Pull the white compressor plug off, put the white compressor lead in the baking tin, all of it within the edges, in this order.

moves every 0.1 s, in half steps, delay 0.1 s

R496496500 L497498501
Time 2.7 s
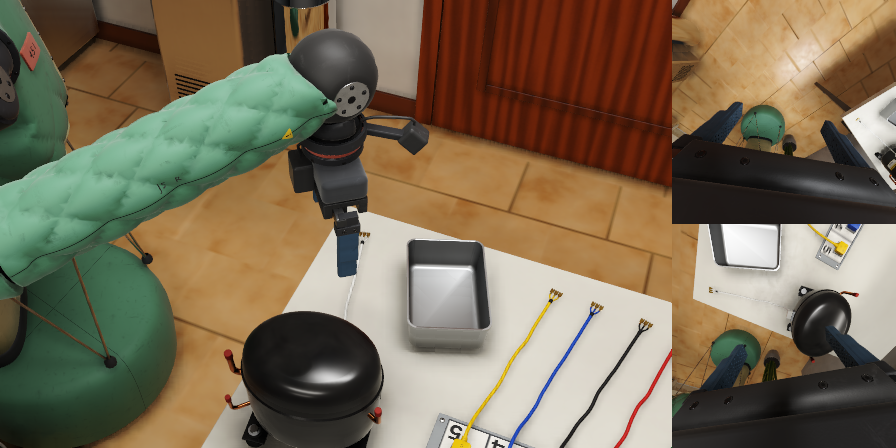C546 R496665400500600500524500403110e381637353 L510645559500600500524500403110e429608655

R496498503500502500500e509492505
R498500504498506499496e501476507 L496496503
R498500504496512495500e503476508
R497500505494520495496
R498506508495526493500
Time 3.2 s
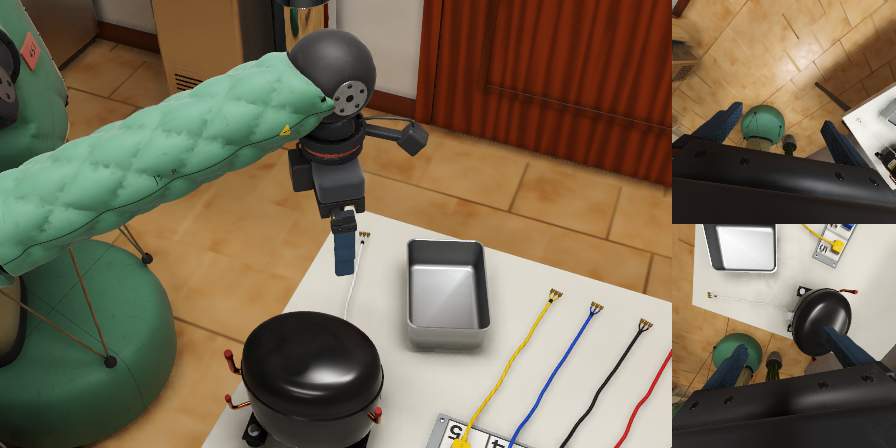C546 R496666400501600498517498402102e380633354 L510644559500600500524500403110e429608655

R501508507493530492496
R501508507493532492500
R500508509493532492497
R500508509491534491500
R498506508491534491496e509470513
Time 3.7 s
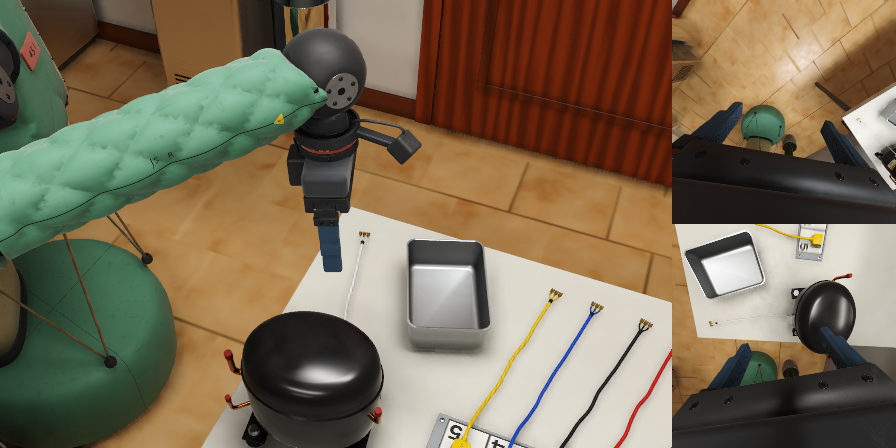C546 R497669402507599489484490402095e378627356 L510645559500600500524500403110e429608655

R498506508491532491500
R498508508493532492496
R500508509493532492500
R500508509491532491496
R498506508491532491500
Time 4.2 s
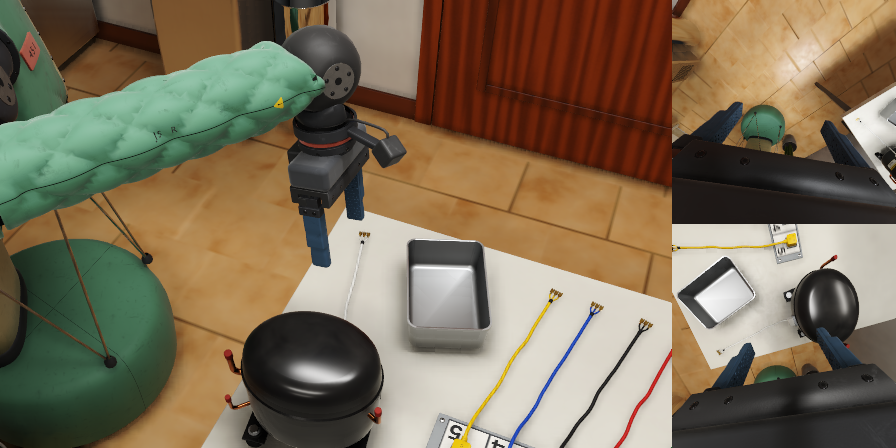C546 R497672404509597479456485411083e378620358 L510645559500600500524500403110e429608655

R498506508493534492496
R498508508493534492500
R498508508491532491496
R498508508491532491500
R498506508491534491496
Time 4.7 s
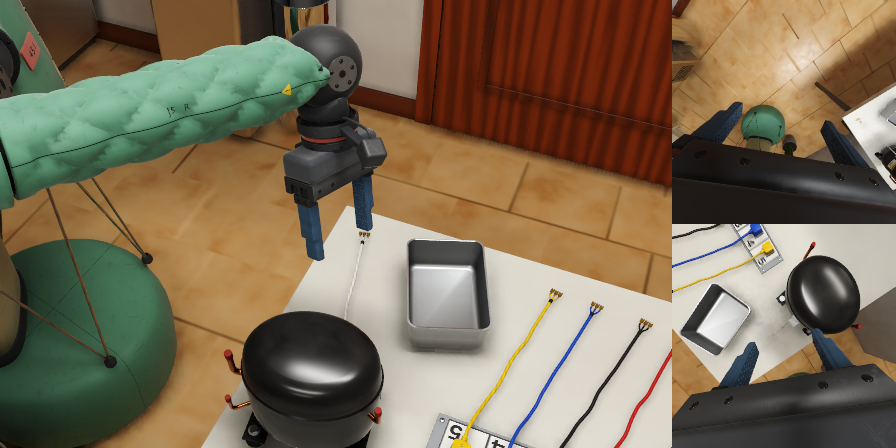C546 R498675406509594467427484434075e382611364 L510645559500600500524500403110e429608655

R498506508493532492500
R497508510493532492497
R495508509491534491500
R495506509491532491496
R498506508493532492500
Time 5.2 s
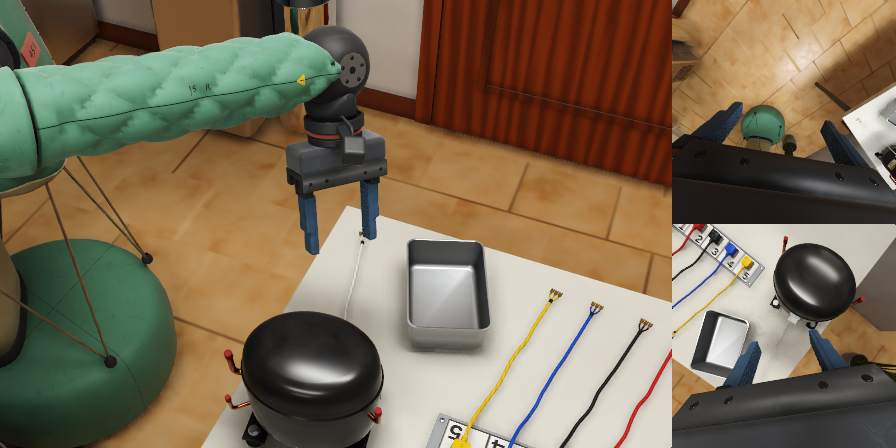C546 R498678408504591459410486459064e386604369 L510645559500600500524500403110e429608655

R498506508493532492496
R495508509492532494500
R495508509490534493496
R497506510491534491500e541474534
R497506510493532492496e539476533
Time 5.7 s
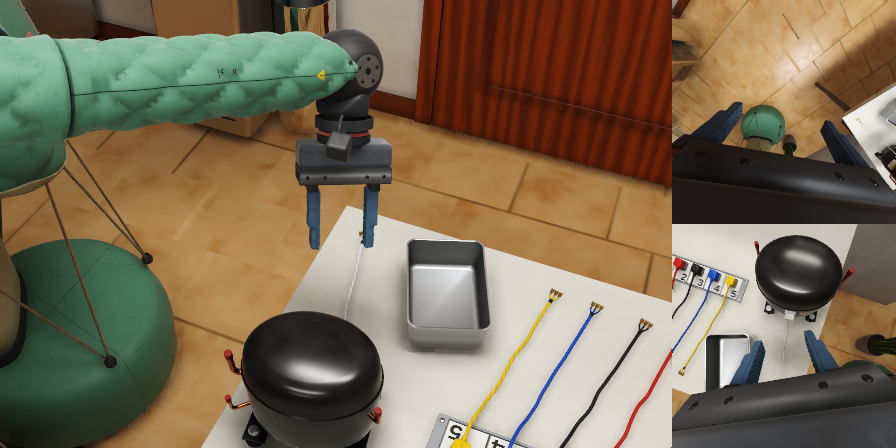C546 R498681410496587451401491490056e393597376 L510645559500600500524500403110e429608655

R495508509493532492500
R496510507491530491500
R494520499493528492500
R492530489496522495500
R490540479497514496500
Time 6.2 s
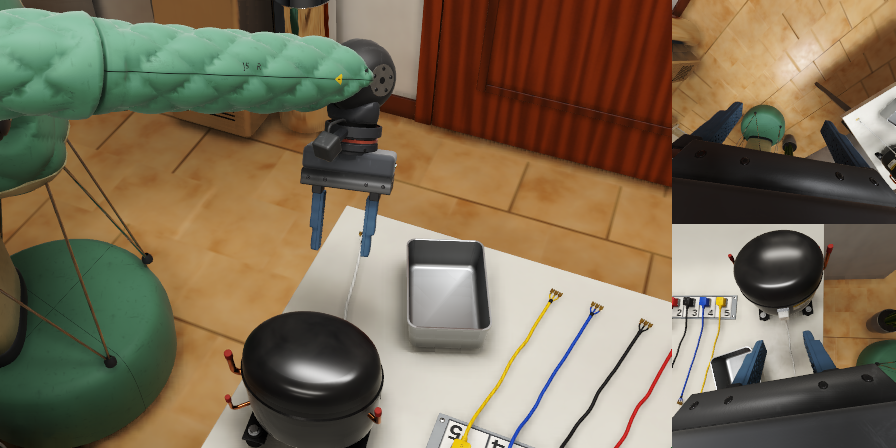C546 R497687410487584447402498521052e400592382 L510645559500600500524500403110e429608655

R490546475499508497500
R489540477
R491526482
R495510493
R496500498
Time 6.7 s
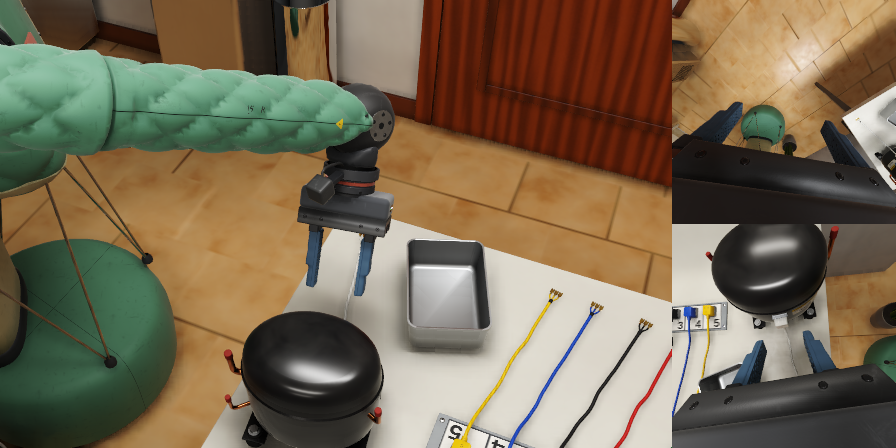C546 R496697405486584448403499525052e401596379 L510645558500600500524500403110e429608655

hold
R497496501
hold
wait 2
R495492502
hold
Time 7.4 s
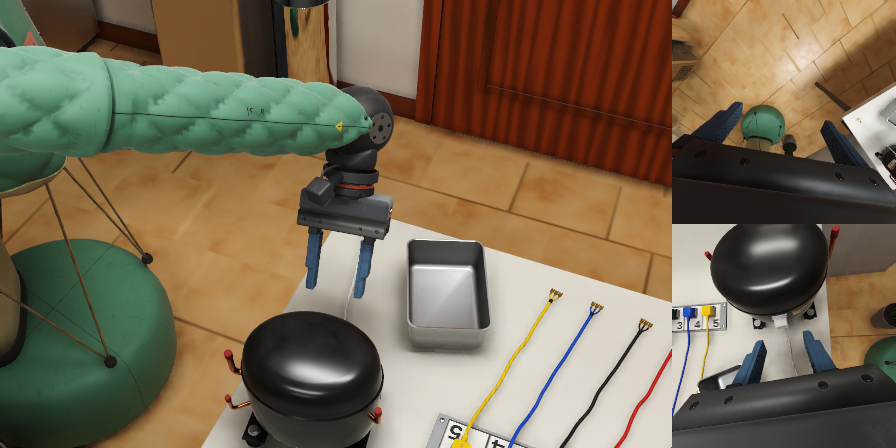C546 R495697405486584448403500524052e401597379 L510645559500600500524500403110e429608655

hold
hold
R497504496498502499495
R496514491498502499490
R494526486500502500500
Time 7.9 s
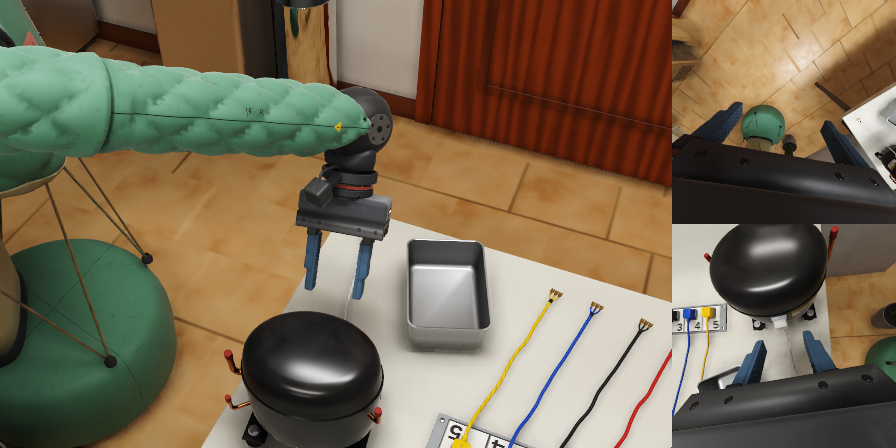C546 R495698404486584447403500525052e401597379 L510645559500600500524500403110e429608655

R493534478500504500493
R492534476500504500500
R492528480
R493518487
R494510495
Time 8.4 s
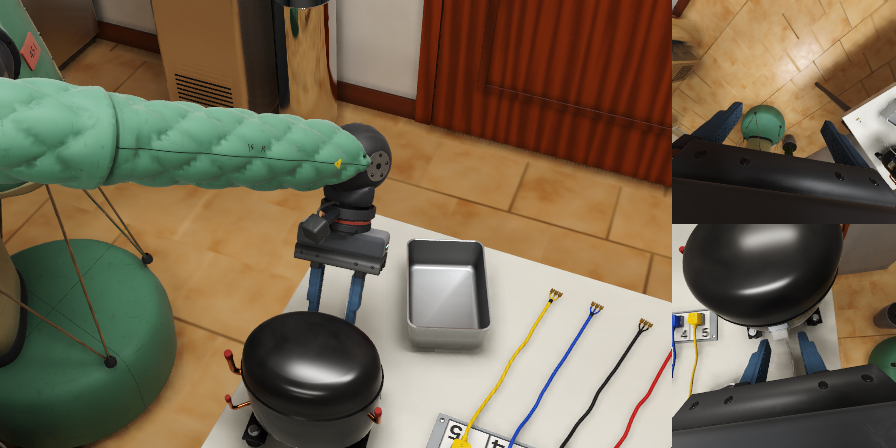C546 R494707398485584448404500527039e401601376 L510645558500600500524500403110e429608655

hold
R497498501
R498496499500500500461
hold
R497496501
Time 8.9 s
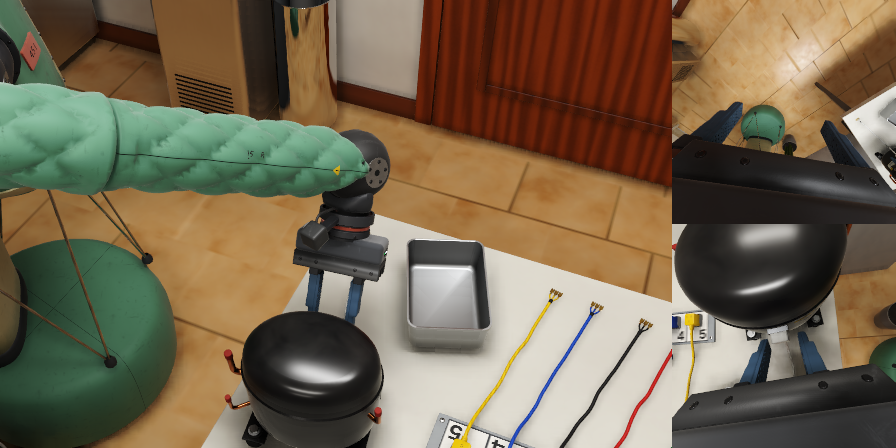C546 R494708398485584448404500527031e401602376 L510645559500600500524500403110e429608655

hold
hold
hold
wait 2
R495496506
R495496509
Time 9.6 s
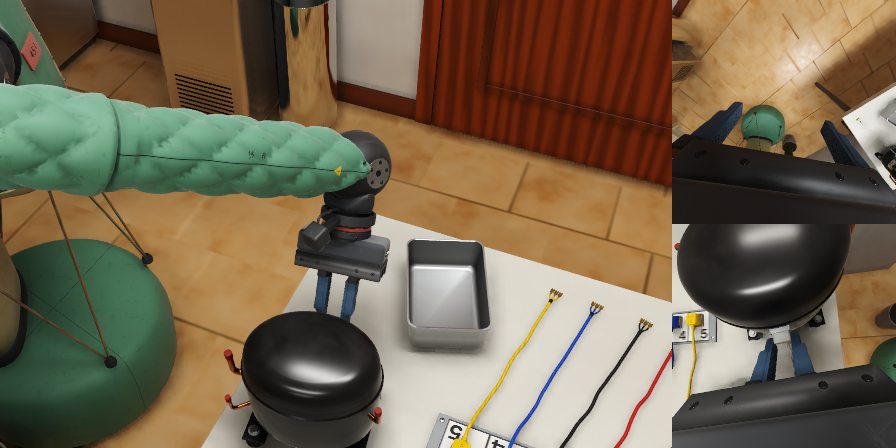C546 R494708397485584448404500527021e401602376 L510645559500600500524500403110e429608655

R495496513
R498496517
R498496521 L498498504
R499496524
R502496528 L497498505
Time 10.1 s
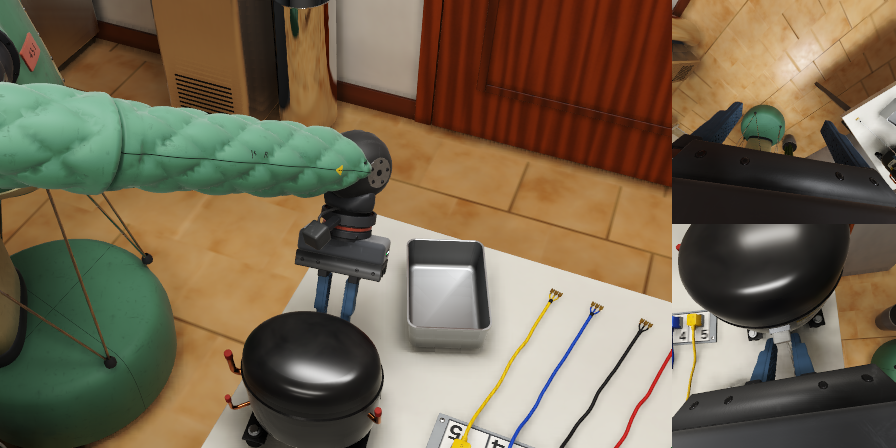C546 R494708398485583446404500527021e403601377 L510644558500600500524500403110e429608655

R502496530
R502494530
R499496515
R498498508 L496496495
R498498508
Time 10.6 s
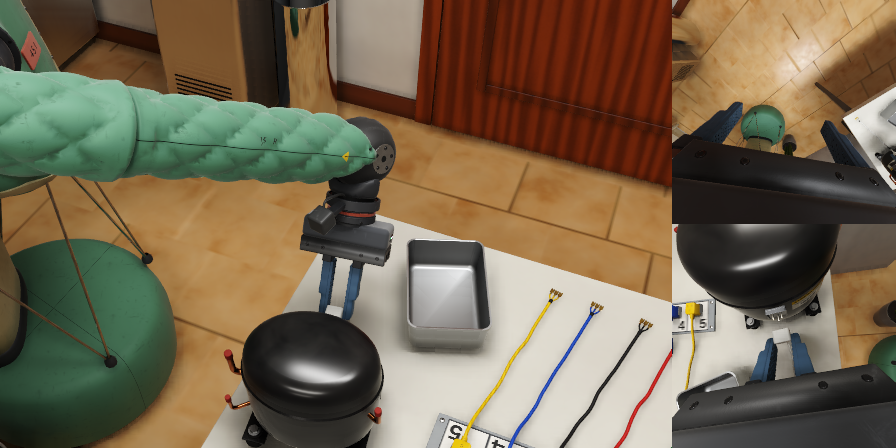C546 R496708404485584447404500527021e405602378 L510645560500600500524500403110e429608655

L496496498
hold
hold
hold
hold
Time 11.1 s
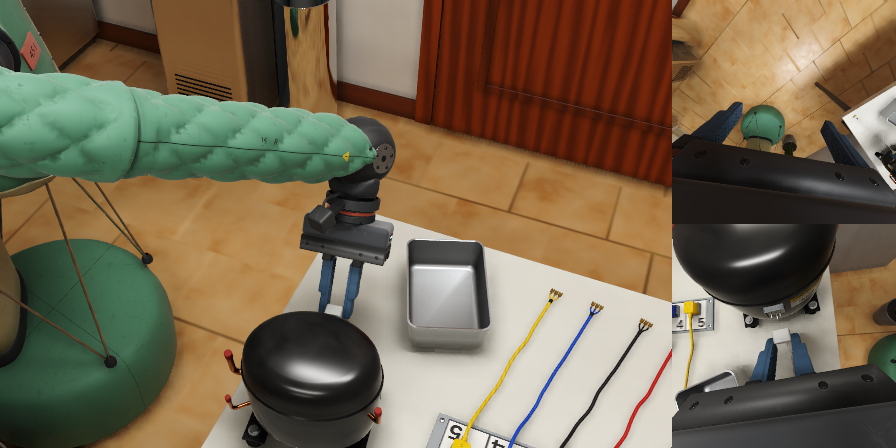C546 R495708404485584448404500527021e406601378 L510645558500600500524500403110e429608655

hold
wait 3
R500490509
R501484516500498500500
R502474523500494500500
R504464531503492499500
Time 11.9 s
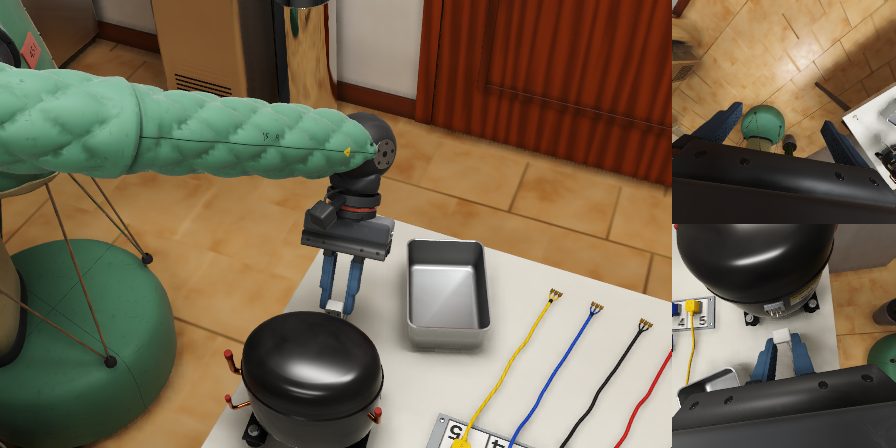C546 R496707406485584448404499526021e406600379 L510645559500600500524500403110e429608655

R506452541503492499500
R507442548502490501500
R509430561502486501500
R511426566504486500500
R512418573504484500500
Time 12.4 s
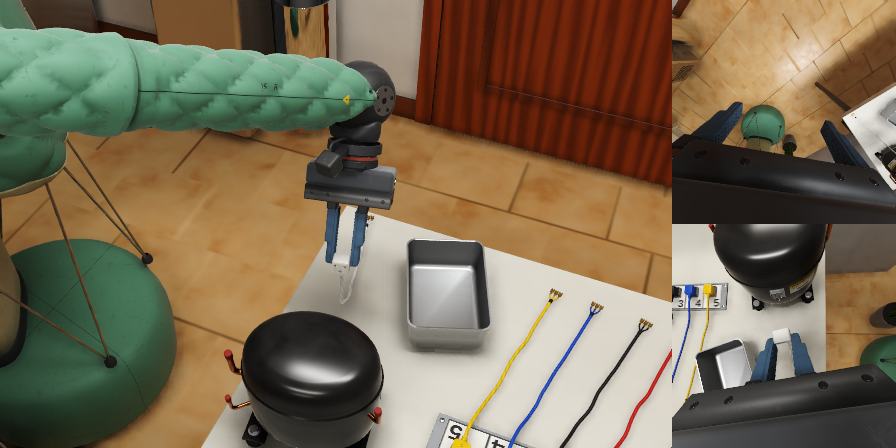C546 R498694418490585448402499517021e406595383 L510645559500600500524500403110e429608655

R513416576504484500500
R512416573504484502500
R512416573504482502500
R511416571504482500500
R509412565504484500500e519488525
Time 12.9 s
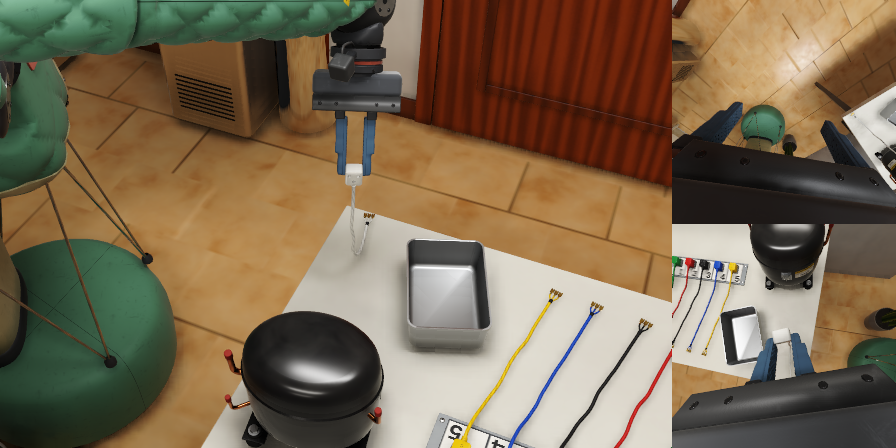C546 R503670440498587450400498500021e406583394 L510645559500600500524500403110e429608655

R508408556504484500500e522504509
R508412542502482501500e517500511 L498498499
R512416524502482501500 L498498499
R515420510504482500500
R522426489504480500500
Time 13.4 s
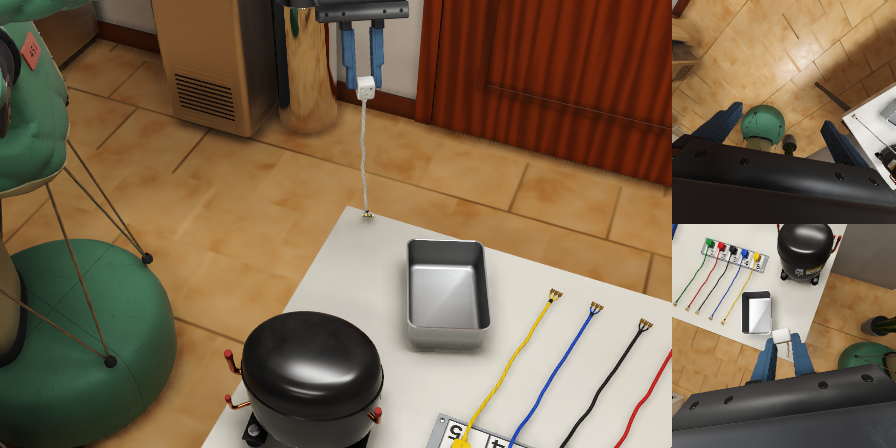C546 R506649451505588453401497485021e406582396 L510645558500600500524500403110e429608655

R527440469504480500500
R535454448504480500500
R541466433504478500500e503520481
R549478422503478499500e505522480
R552484416503478499500
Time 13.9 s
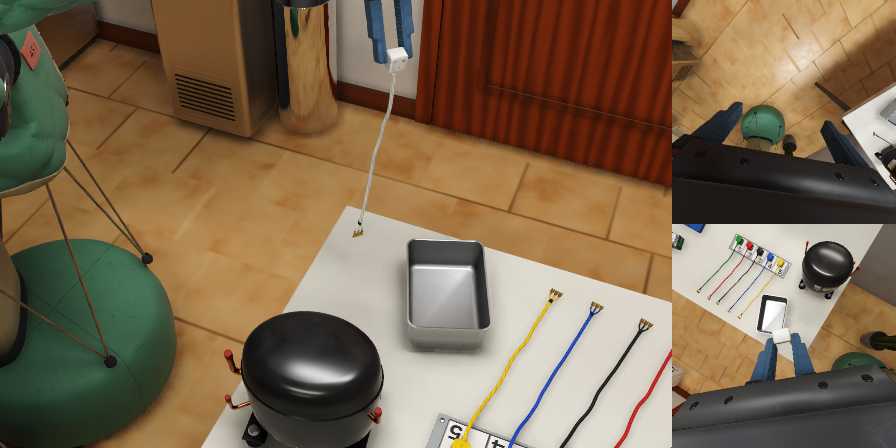C546 R516634438514591460407498463021e403586389 L510645558500600500524500403110e429608655

R552488414504478500500
R550490415504478500500
R543492423503480499500
R538492434501484498500 L496496503
R530490450500488500500
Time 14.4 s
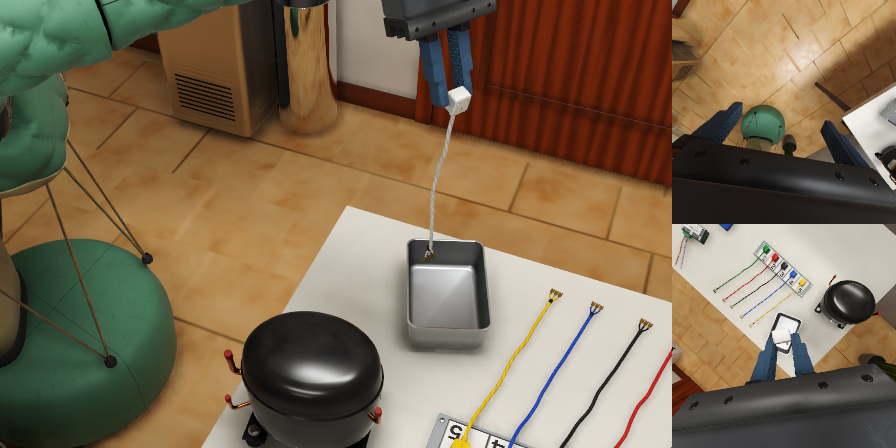C546 R530632417520592467415499447021e404595382 L510645558500600500524500403110e429608655

R524492463500490500500
R515494474501492498500
R508494484
R502494492500498500500
hold
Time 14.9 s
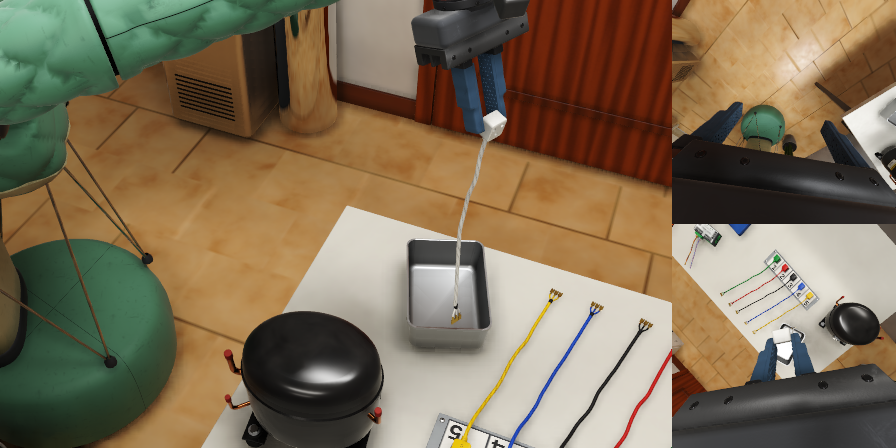C546 R536631407523593470420500440021e405599380 L510645559500600500524500403110e429608655

hold
hold
hold
hold
hold
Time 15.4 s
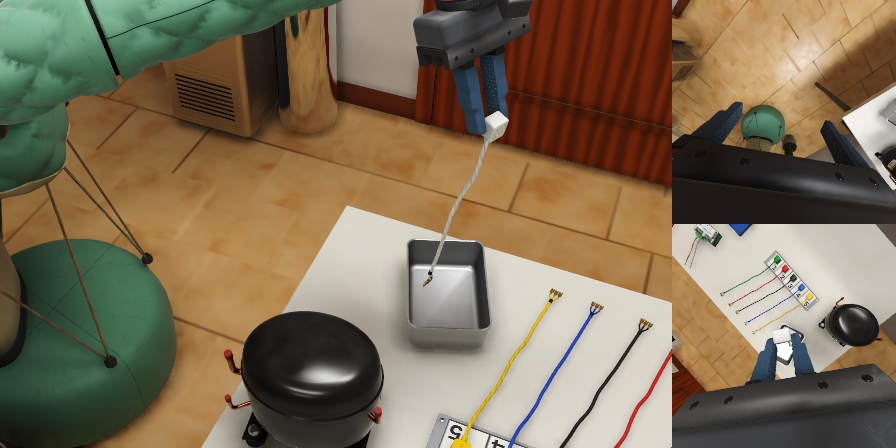C546 R537631407523593470420500439021e405599380 L510645559500600500524500403110e429608655

hold
hold
hold
hold
hold
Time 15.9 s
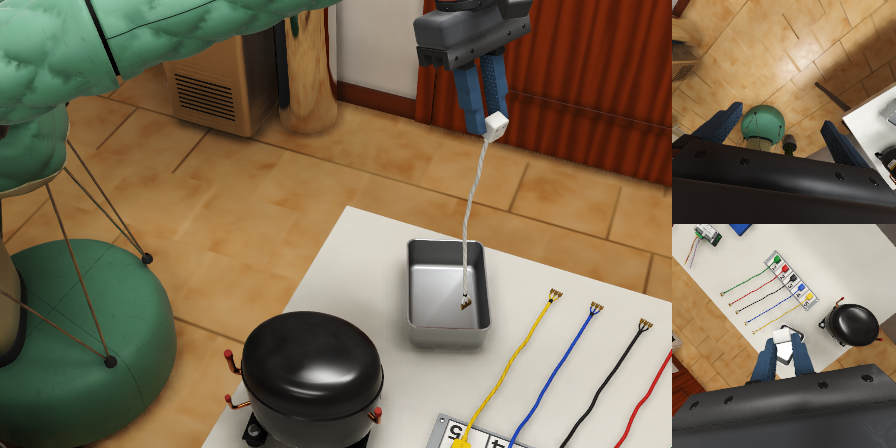C546 R537631407522593470420500439021e406599380 L510645559500600500524500403110e429608655

hold
hold
hold
hold
hold
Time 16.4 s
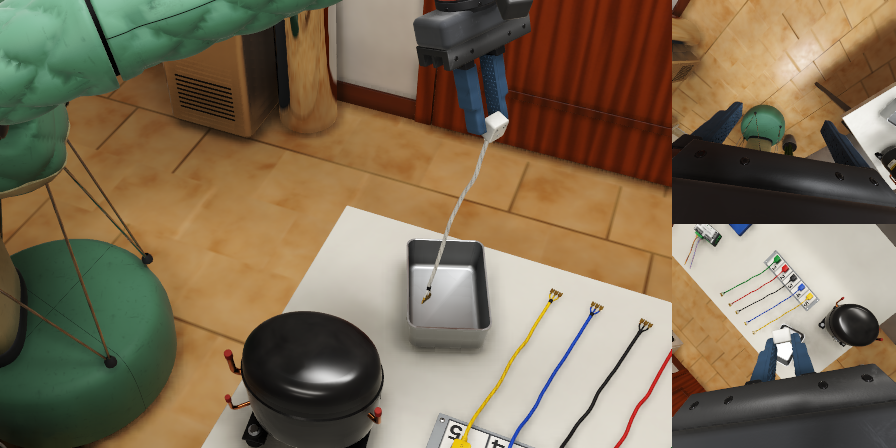C546 R537631407522593470420500439021e406599380 L510645559500600500524500403110e429608655

hold
hold
hold
hold
hold
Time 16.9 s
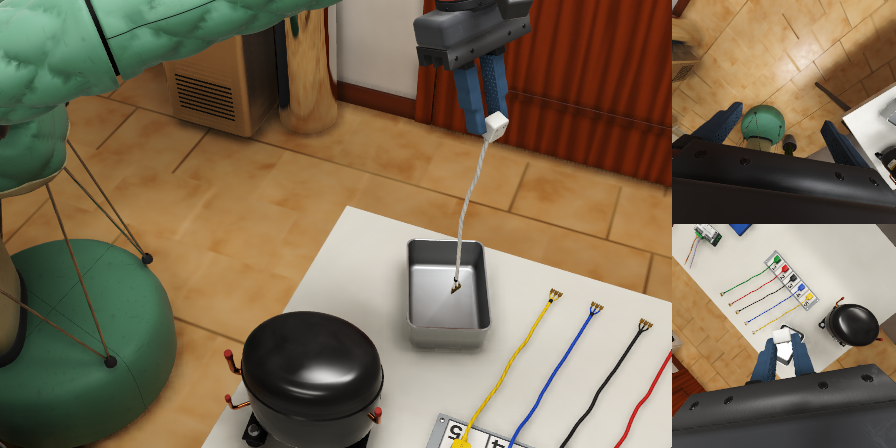C546 R537631407522593470420500439021e406599380 L510645559500600500524500403110e429608655

hold
hold
hold
hold
hold
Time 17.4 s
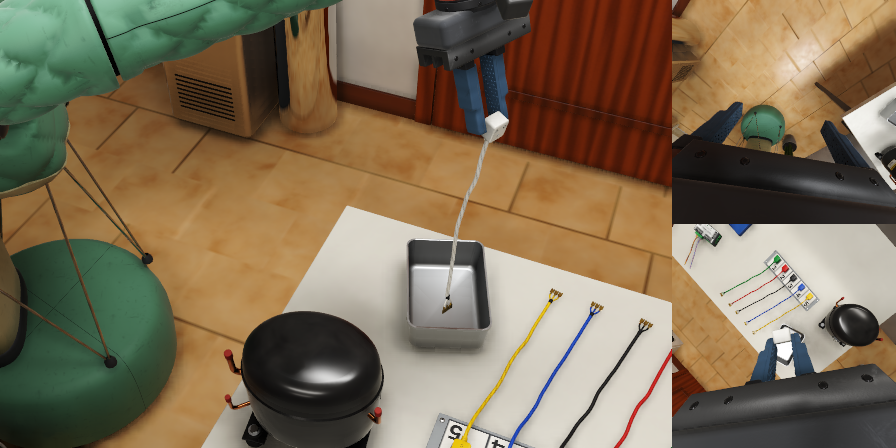C546 R537631407522593470420500439021e405599380 L510645559500600500524500403110e429608655

hold
hold
hold
hold
hold
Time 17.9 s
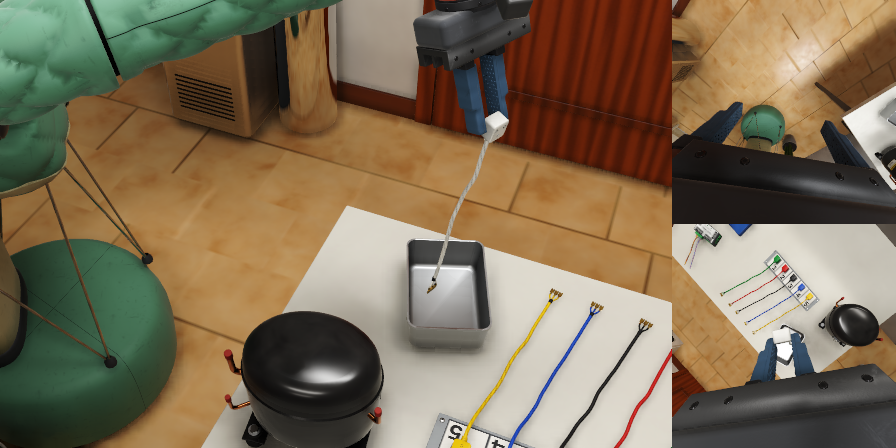C546 R537631407522593470420500439021e406599380 L510645559500600500524500403110e429608655

hold
hold
hold
hold
hold
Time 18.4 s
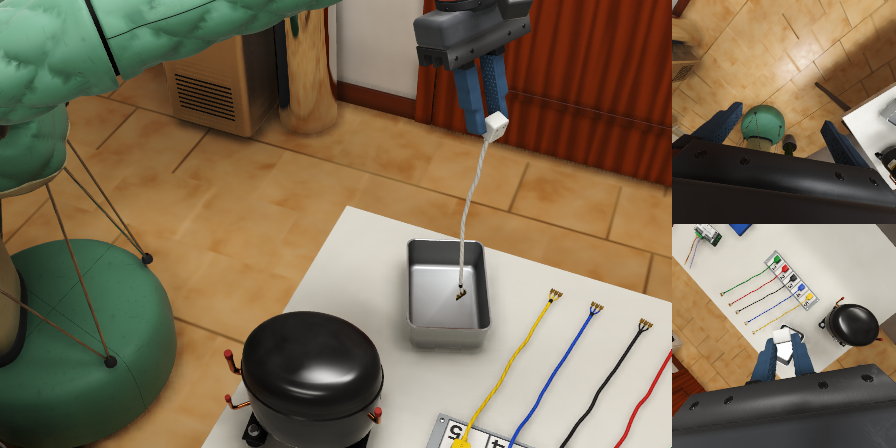C546 R537631407522593470420500439021e406599380 L510645559500600500524500403110e429608655

hold
hold
hold
hold
hold
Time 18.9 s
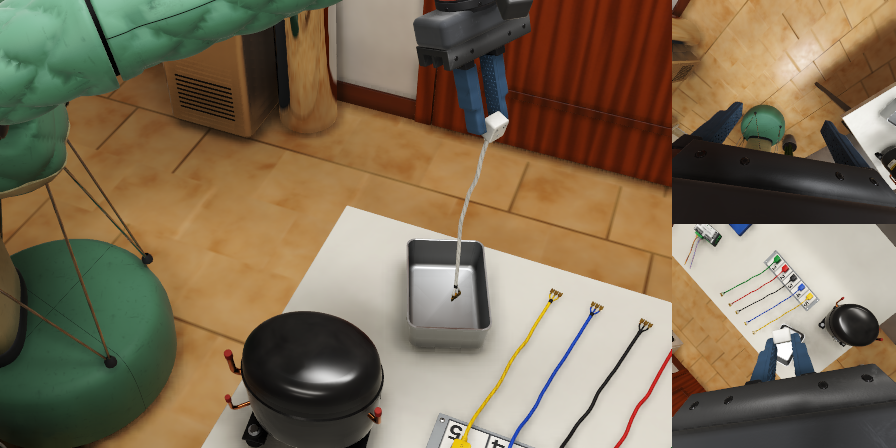C546 R537631407522593470420500439021e406599380 L510645559500600500524500403110e429608655

hold
hold
hold
hold
hold
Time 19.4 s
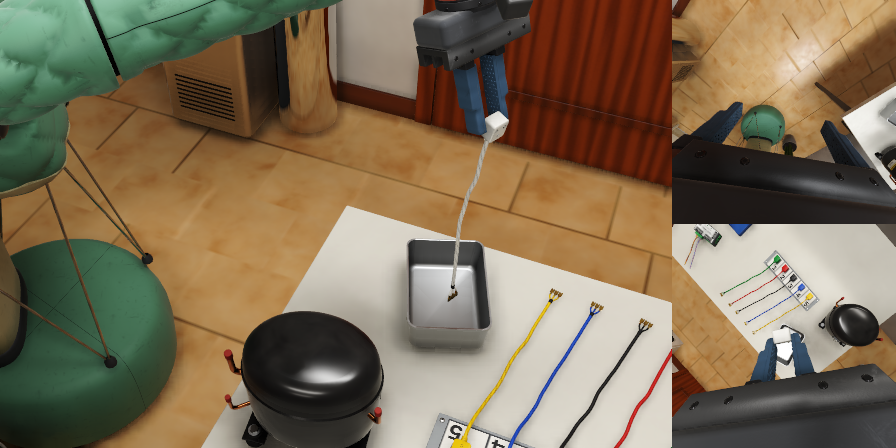C546 R537631407522593470420500439021e406599380 L510645559500600500524500403110e429608655

hold
hold
hold
hold
hold
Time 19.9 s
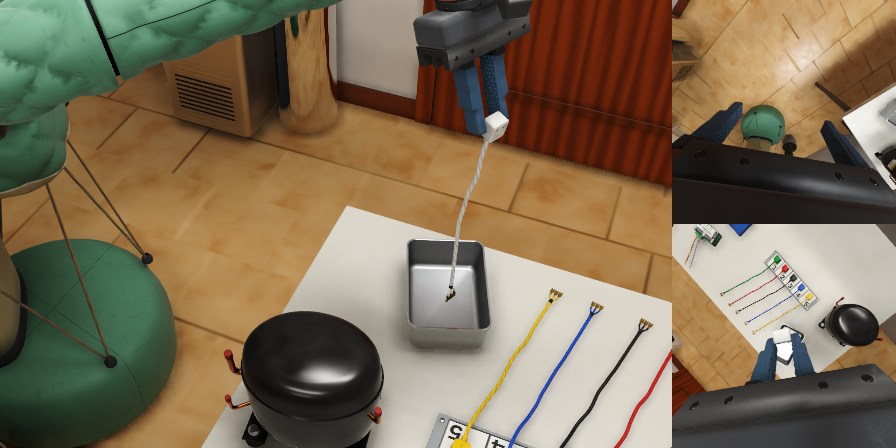C546 R537631407522593470420500439021e406599380 L510645559500600500524500403110e429608655

R496506503
R495518502
R494534499
R493548501
R486562506
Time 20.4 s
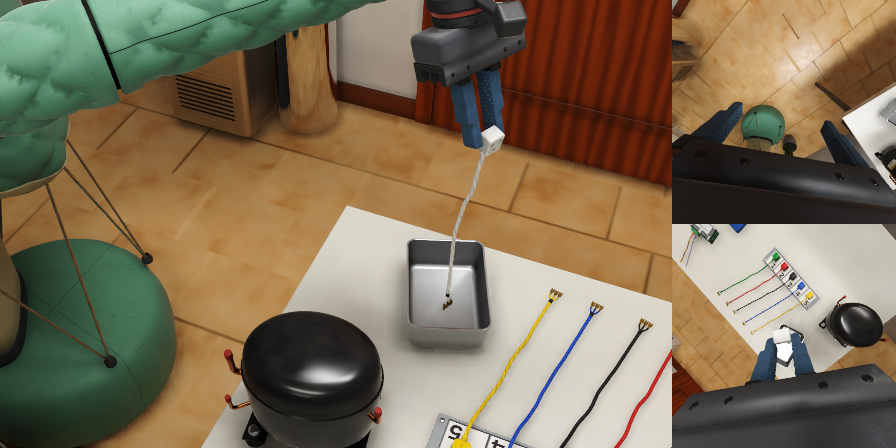C546 R536637407522593470420500439021e405601379 L510645559500600500524500403110e429608655

R475568514502502501500
R462566521502504501500
R453566530502506501500
R455566540504510502500
R466564545505516503500
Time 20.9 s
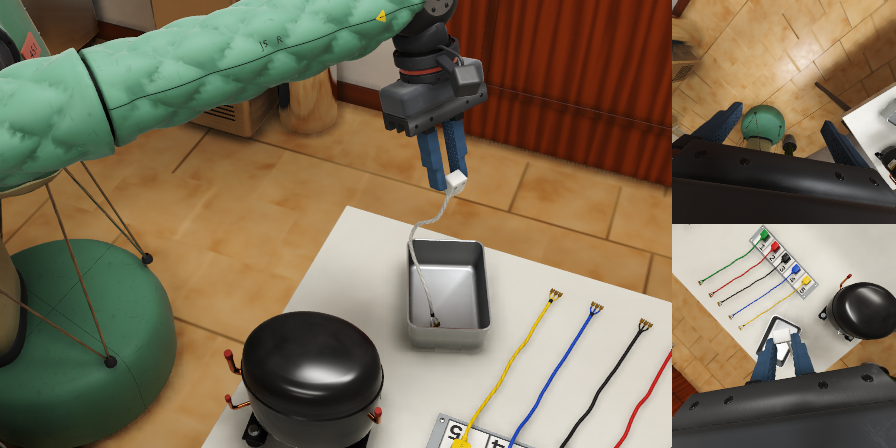C546 R528657412521593470418500443021e403609372 L510645559500600500524500403110e429608655

R480566548505522503500
R493568548507528504500
R508562542509532505500
R520554531510532503500
R531550518510532503500
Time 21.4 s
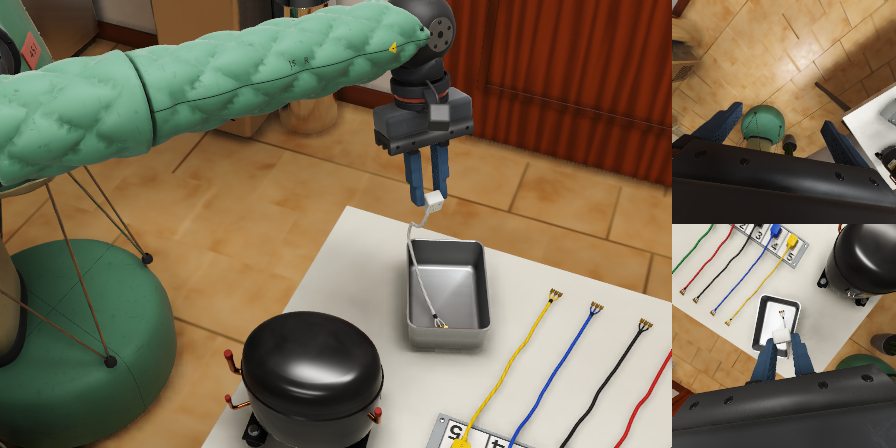C546 R526676424510595472406500465021e409608375 L510645559500600500524500403110e429608655

R538546508510532503500
R541544498511534501500
R538540492512532499500
R533538483512534499500
R530538477512534499500
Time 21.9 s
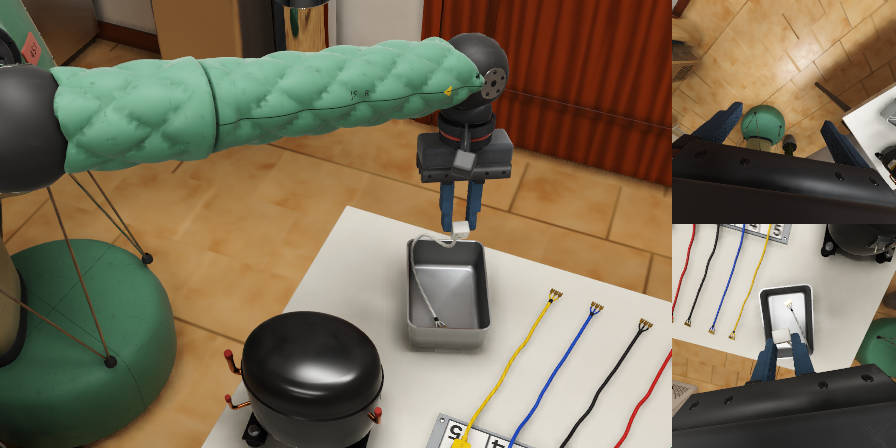C546 R537689424501598480400500495021e422609382 L510645559500600500524500403110e429608655

R523538472510534498500
R518538469511532496500
R506540471511532496500
R493542474511532496500
R481544479511532496500
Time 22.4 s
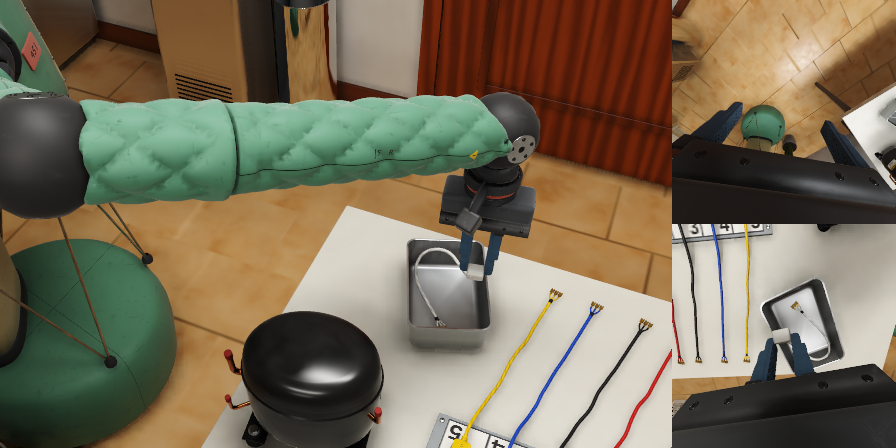C546 R542701416497600491404500528021e426616381 L510645559500600500524500403110e429608655

R477546484509530496500
R476548490509528496500
R480546495509526496500e499540479
R486542497506522496500e505534487
R491536500506518496500e511522496
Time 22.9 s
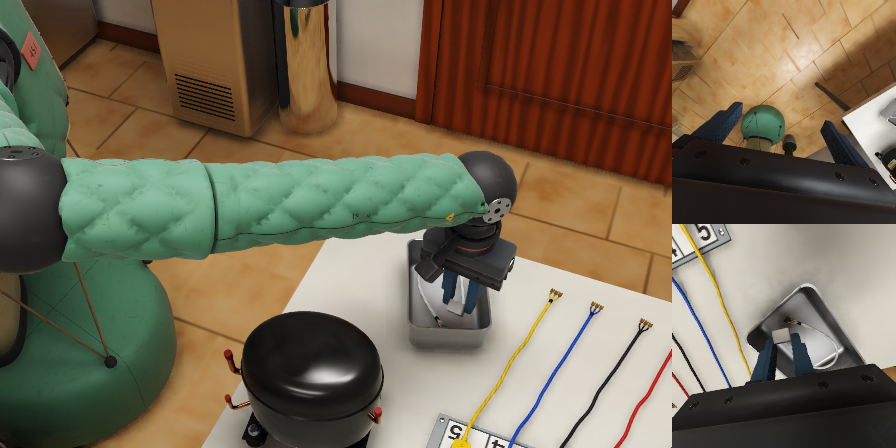C546 R538715412500600501415500552021e421625373 L510645559500600500524500403110e429608655

R495522502504512497500e513510505
R495510502501508498500e515508505
R496502503e516506508
Re518504509
hold
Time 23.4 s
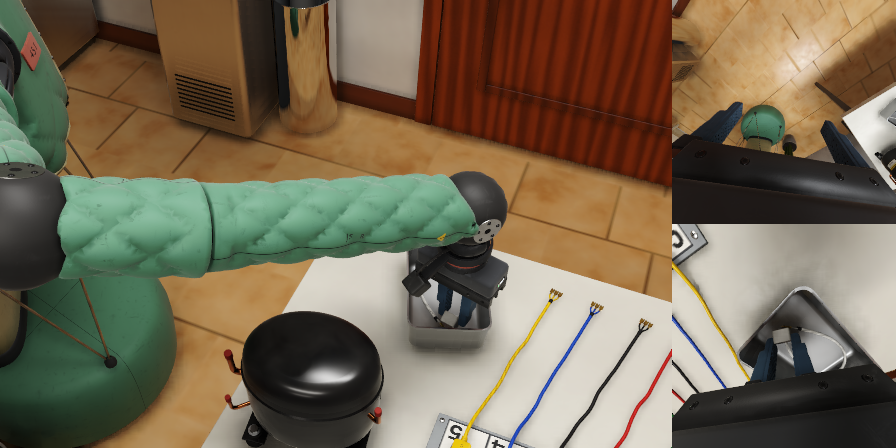C546 R537721412502600503420500560021e420628371 L510645559500600500524500403110e429608655

R497496501
hold
hold
R496496500
hold
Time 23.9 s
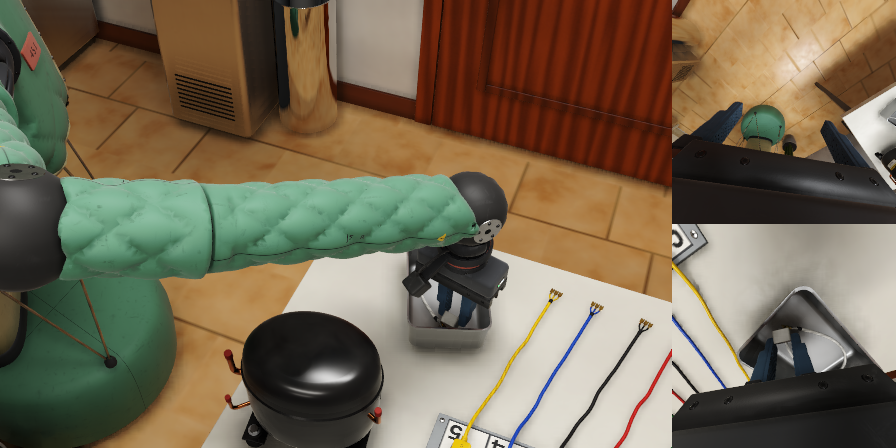C546 R537721412502600503420500559021e420629371 L510645559500600500524500403110e429608655

hold
hold
hold
hold
hold
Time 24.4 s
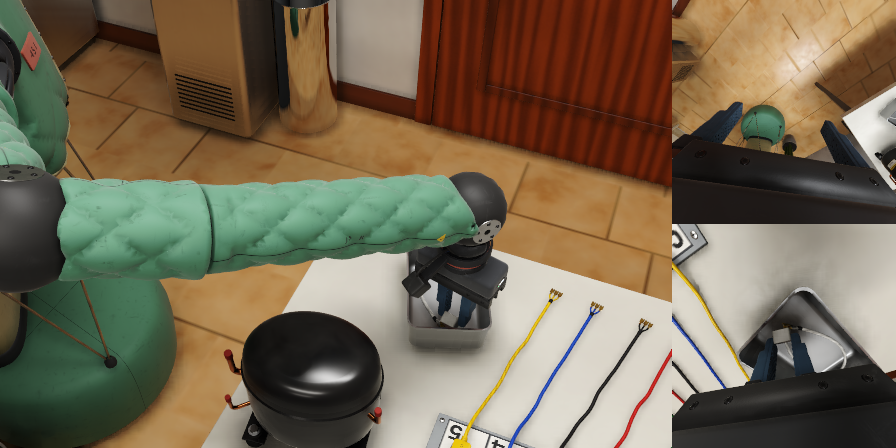C546 R537721412502600503420500559021e420629371 L510645559500600500524500403110e429608655

R497496501500500500513
hold
hold
hold
R497490501
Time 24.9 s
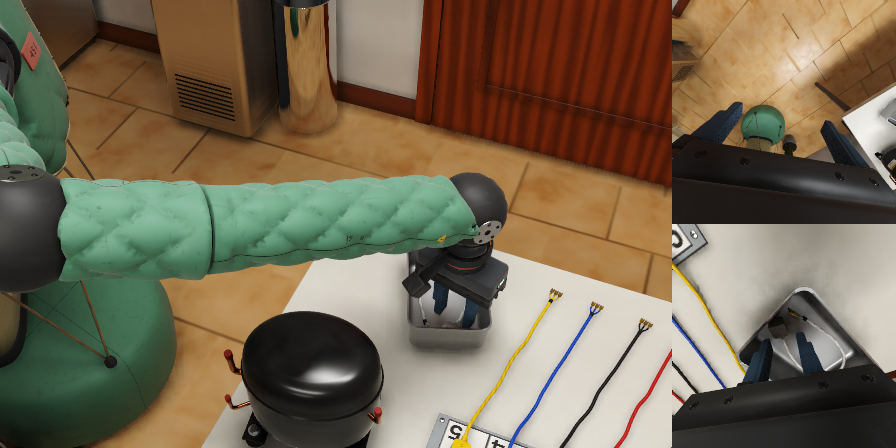C546 R537721412502600503420500559034e420629371 L510645559500600500524500403110e429608655

R496484500
R496472500
R497460501
R497442501
R497424501
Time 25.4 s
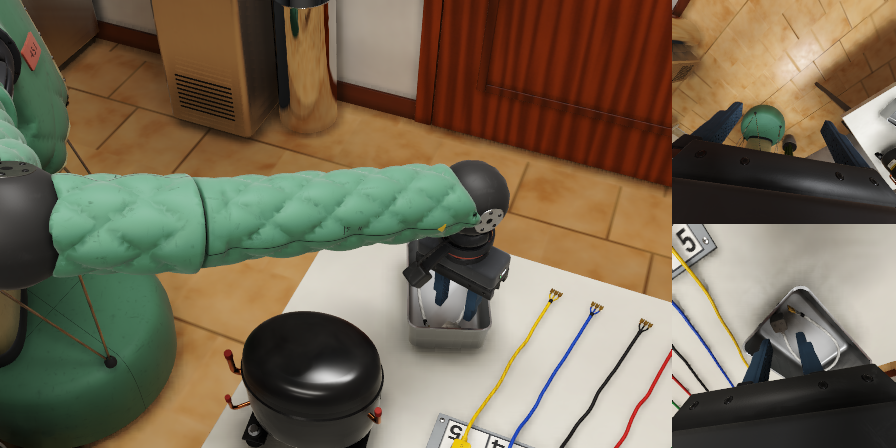C546 R537714412502600503420500559034e419627370 L510645559500600500524500403110e429608655

R497410501
R497404501
R497408501
R497414501
R496436503
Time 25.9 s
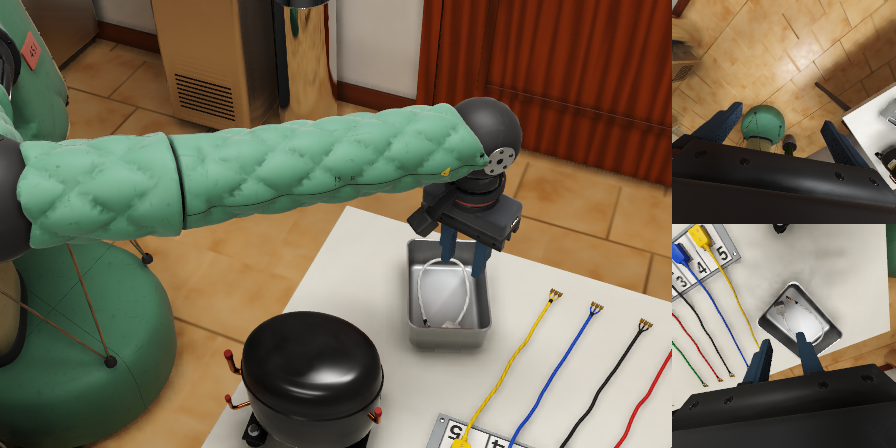C546 R537691412502600503420500559034e415620372 L510645559500600500524500403110e429608655

R497454501
R497474501
hold
hold
hold
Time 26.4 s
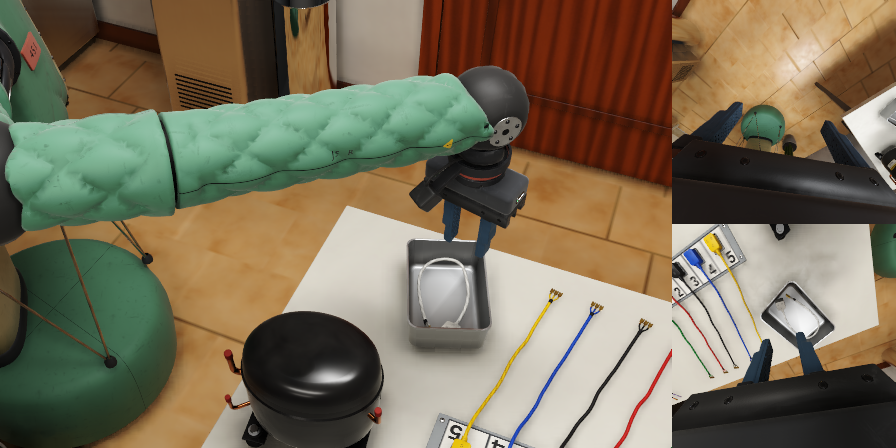C546 R537683412502600503420500559034e414617373 L510645559500600500524500403110e429608655

hold
hold
hold
hold
hold
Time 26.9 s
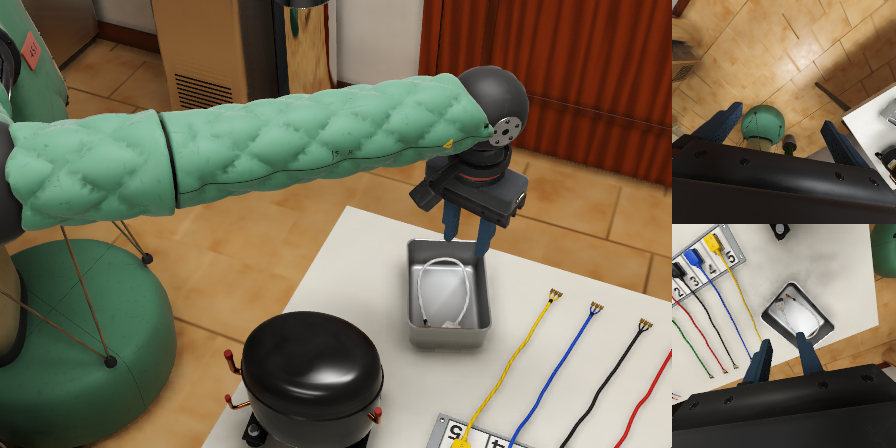C546 R537683412502600503420500559034e414617373 L510645559500600500524500403110e429608655

hold
hold
hold
hold
hold
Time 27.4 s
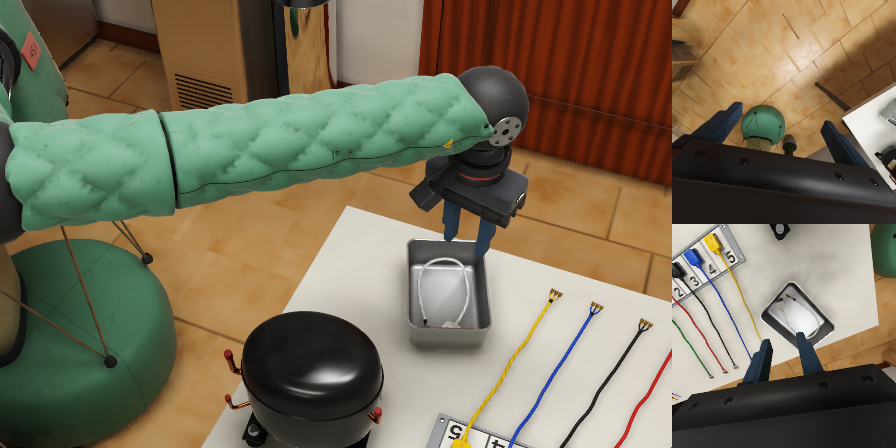C546 R537683412502600503420500559034e414617373 L510645559500600500524500403110e429608655

done
